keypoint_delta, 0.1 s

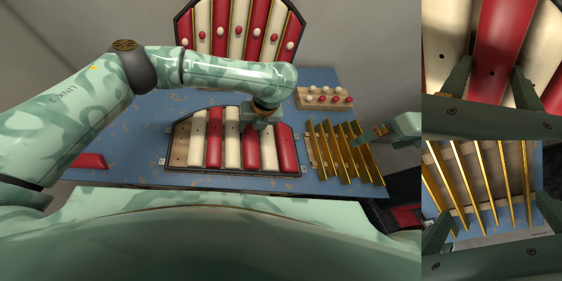R 470 367 153, 1 100 1, 100 -1 -6, 110. L 139 431 235, 0 100 0, 100 0 -6, 52. Base. Head 3 66. Camera 471, 0 91 41, 100 0 0

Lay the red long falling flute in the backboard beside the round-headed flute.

R500500500 L500502500495500500505501500 B500500500
